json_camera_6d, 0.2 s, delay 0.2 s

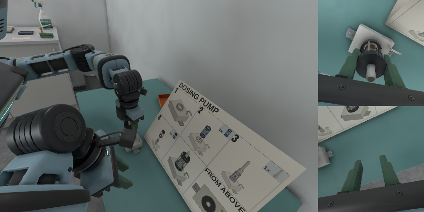R -83 168 353, 36 63 69, 35 59 -73, 34. L -115 89 587, -8 79 61, 70 48 -53, 43. Base. Camera 515, 9 -80 -60
{"right": {"position": [-0.083, 0.168, 0.353], "rotation": [0.865, -0.502, 0.011, 0.352, 0.592, -0.725], "gripper": 0.034}, "left": {"position": [-0.115, 0.089, 0.587], "rotation": [0.707, -0.383, 0.594, 0.702, 0.477, -0.529], "gripper": 0.043}, "base": [0.000, 0.000, 0.000]}

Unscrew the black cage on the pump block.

{"right": {"position": [-0.083, 0.168, 0.353], "rotation": [0.865, -0.502, 0.011, 0.352, 0.592, -0.725], "gripper": 0.034}, "left": {"position": [-0.115, 0.089, 0.587], "rotation": [-0.124, -0.614, 0.780, 0.989, -0.013, 0.147], "gripper": 0.033}, "base": [0.000, 0.000, 0.000]}
